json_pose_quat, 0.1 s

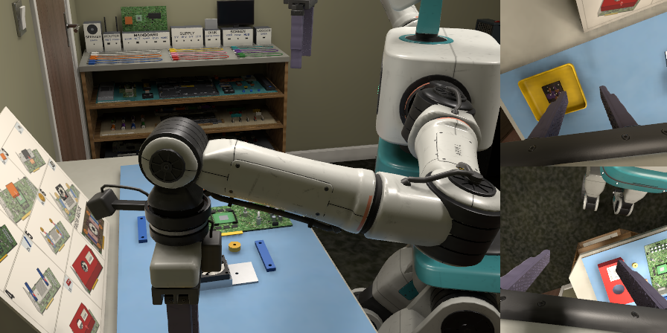R 339 -155 1126, 0 0 -100, 0 100 0, 128. L 335 624 933, 0 1 -100, 29 -96 -1, 62. Base. Camera 137 1061 1393, 24 -88 -41, -97 -26 0
{"right": {"position": [0.339, -0.155, 1.126], "rotation": [0.000, 0.000, -1.000, 0.000], "gripper": 0.128}, "left": {"position": [0.335, 0.624, 0.933], "rotation": [0.006, -0.989, -0.144, -0.001], "gripper": 0.062}, "base": [0.000, 0.000, 0.000]}

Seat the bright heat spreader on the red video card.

{"left": {"position": [0.353, 0.573, 0.933], "rotation": [0.001, -0.997, -0.073, 0.000]}}
